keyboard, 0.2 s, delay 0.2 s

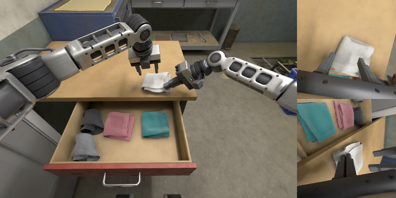R 80 391 417, -76 64 9, -65 -76 -1, 2. L -2 349 466, 13 94 31, 99 -14 2, 61. Base. Head 0 49. Camera 1229, 0 75 66, 100 0 0

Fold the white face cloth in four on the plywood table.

R> d6 s1 z2
